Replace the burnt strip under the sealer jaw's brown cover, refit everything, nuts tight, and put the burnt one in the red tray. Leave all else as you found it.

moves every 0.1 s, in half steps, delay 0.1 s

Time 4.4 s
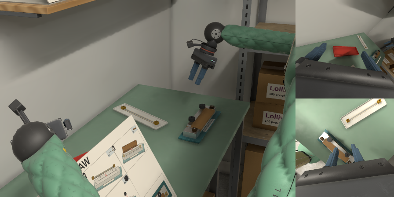C525 R548652603468594490455494589041e690609588 L431619455480538590593478530110e521622310

R546570520515490460500
R544564521513490462500
R537552514511492469500
R526534510507494477500
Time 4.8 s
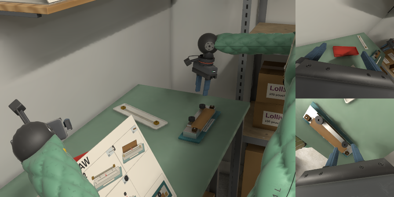C525 R556666607494600498448499585041e685605594 L431619455480538590593478530110e521621310

R515518503504498486500
hold
R500496497
hold
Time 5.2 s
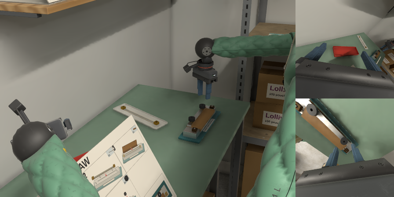C525 R558668608500600500447500585041e684604595 L431619455480538590593478530110e521621310

hold
hold
R500496497
R501494494
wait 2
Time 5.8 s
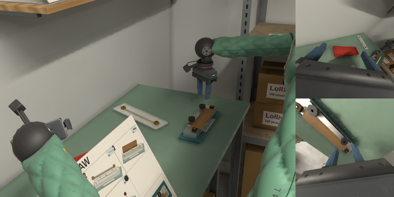C525 R558668608500600500447500585041e684605595 L431619455480538590593478530110e521621310

hold
R499508498500498500500e487504503
R496522495
R495536494500498500500
R496544495500498500500
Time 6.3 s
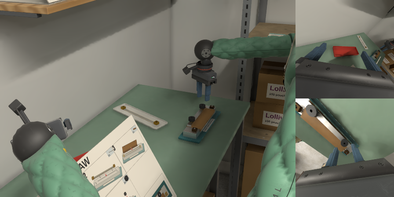C525 R557673607500600500446500584041e682606595 L431619455480538590593478530110e521621310

R498542497
R500536497
R502522496
hold
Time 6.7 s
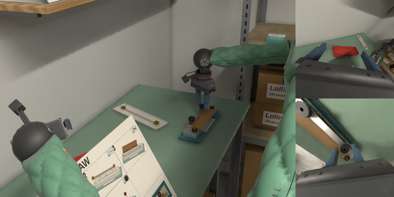C525 R557681607500600500445500584041e681610592 L431619455480538590593478530110e521621310

hold
R502496499500500500479
hold
hold
hold
